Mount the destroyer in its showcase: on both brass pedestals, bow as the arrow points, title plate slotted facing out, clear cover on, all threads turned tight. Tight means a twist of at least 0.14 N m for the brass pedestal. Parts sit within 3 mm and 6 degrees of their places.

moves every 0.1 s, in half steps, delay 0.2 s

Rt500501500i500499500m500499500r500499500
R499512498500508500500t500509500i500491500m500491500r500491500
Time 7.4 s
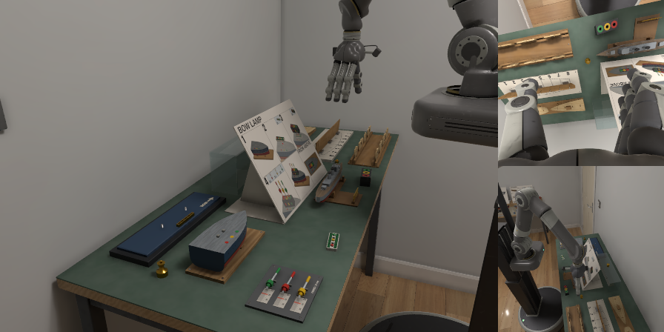C520 R585565599500600500439500421152t500408676i530590678m500590678r470590678e613435526

R495532497498522501500t500512500i500488500m500488500r500488500
R489558493498540501500t500511499i500489499m500489499r500489499
R485578491498554501500t500508499i500490499m500490499r500490499
R484592490498562504500t500507500i500489500m500489500r500489500
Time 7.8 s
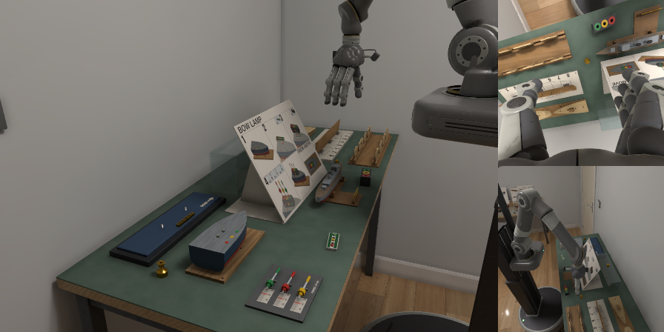C520 R584572598500600499426499432136t500419676i530578678m500578678r470578678e609437529

R484600490498568504500t500507500i500488500m500488500r500488500
R484604490501572504500t500507500i500488500m500488500r500488500
R484606490501572504500t500507500i500488500m500488500r500488500e448552540
R488600492501568504500t500508499i500488500m500488500r500488500e452554542
